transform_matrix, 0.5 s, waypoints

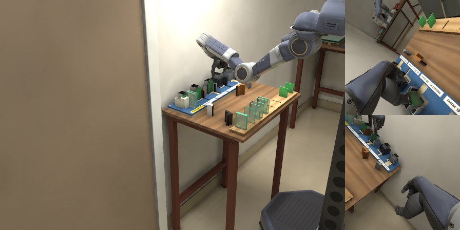R 388 -338 179, -1 1 -100, 97 25 0, 25, tips 15 19 124, 15 75 126, 7 43 74, -10 40 66, -21 39 59. L 597 42 134, 16 -4 -99, 26 97 1, 37, tips 14 -11 124, 15 -83 125, 7 -44 74, -10 -41 65, -22 -40 58. Base. Camera -464 1627 880, 59 -66 -46, -76 -65 -3
right matrix: -0.253 0.967 -0.006 0.388 0.967 0.253 0.006 -0.338 0.007 -0.004 -1.000 0.179; gripper: 0.025; thumb: 0.015 0.019 0.124; index: 0.015 0.075 0.126; middle: 0.007 0.043 0.074; ring: -0.010 0.040 0.066; little: -0.021 0.039 0.059
left matrix: -0.951 0.261 0.164 0.597 0.258 0.965 -0.037 0.042 -0.168 0.008 -0.986 0.134; gripper: 0.037; thumb: 0.014 -0.011 0.124; index: 0.015 -0.083 0.125; middle: 0.007 -0.044 0.074; ring: -0.010 -0.041 0.065; little: -0.022 -0.040 0.058
base: 0.000 0.000 0.000

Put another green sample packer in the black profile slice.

right matrix: -0.253 0.968 -0.006 0.388 0.968 0.253 0.005 -0.339 0.006 -0.004 -1.000 0.179; index: 0.015 0.075 0.125
left matrix: -0.651 0.743 0.156 0.454 0.723 0.670 -0.168 -0.031 -0.229 0.003 -0.973 0.167; gripper: 0.036; ring: -0.010 -0.040 0.065; little: -0.021 -0.039 0.060
